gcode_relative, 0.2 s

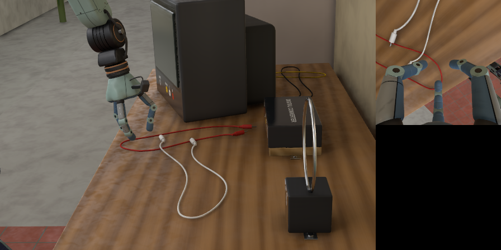R 379 170 62, 22 -9 -97, -92 -36 -17, 52, tips 0 -34 146, 29 17 147, -30 17 147. Base. Camera 649 -1134 569, -10 93 -35, 99 8 -6

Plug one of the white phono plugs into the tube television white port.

G91 G1 X3.2 Y1.8 Z-0.4 A3.8 B-1.1 C4.8 S33.0
M100 (thumb) 0.0 3.4 0.0
M100 (index) -1.5 -0.6 -0.4
M100 (middle) 3.1 -1.8 -0.4
